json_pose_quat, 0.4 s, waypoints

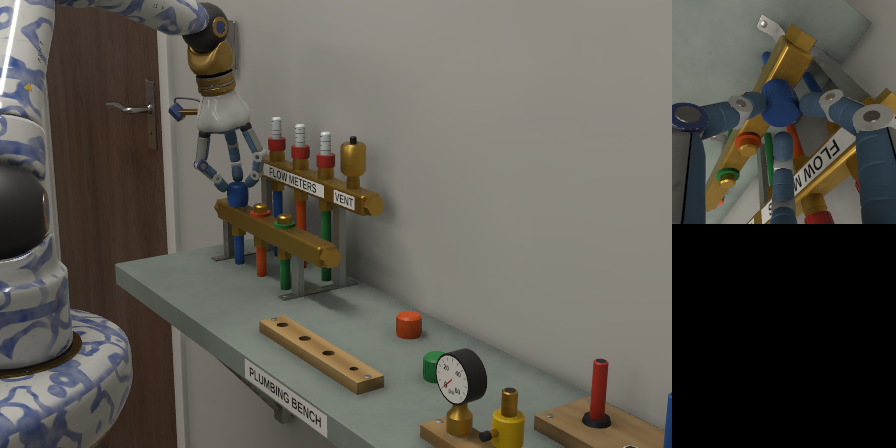R 603 85 144, 18 -7 -98, 89 -41 20, 33, tips 0 -25 146, 20 11 146, -22 12 145. Base. Camera -685 -932 541, 81 52 -28, 54 -84 0
{"arm": {"position": [0.603, 0.085, 0.144], "rotation": [0.080, 0.839, 0.536, 0.058], "gripper": 0.033, "thumb": [0.000, -0.025, 0.146], "index": [0.020, 0.011, 0.146], "middle": [-0.022, 0.012, 0.145]}, "base": [0.000, 0.000, 0.000]}

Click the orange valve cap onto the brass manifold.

{"arm": {"position": [0.567, 0.029, 0.165], "rotation": [0.089, 0.847, 0.521, 0.061], "gripper": 0.060, "thumb": [0.000, -0.038, 0.147], "index": [0.033, 0.019, 0.147], "middle": [-0.033, 0.019, 0.146]}}
